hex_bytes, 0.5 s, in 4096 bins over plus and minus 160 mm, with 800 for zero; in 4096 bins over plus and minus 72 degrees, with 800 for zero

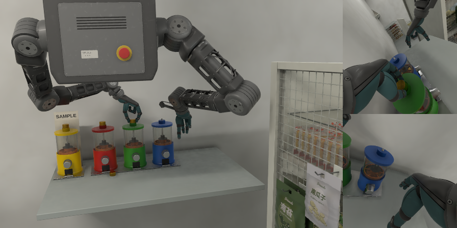R 41 375 1453, -1 100 0, 30 1 95, 96, tips 15 -10 123, 24 104 125, 7 105 125, -10 40 66. L -215 320 1565, 1 100 0, -96 1 -27, 22, tips 16 -29 124, 24 -67 126, 5 -65 124, -10 -43 56. Base. Camera 572, -1 19 98, 100 3 0

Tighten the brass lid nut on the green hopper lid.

BE03D79B68008008007478018C48027FE6FD8057FF7078008008008007FB82169A8008008009298399D587A8186BC8357F470682A7FF80F82F800800800
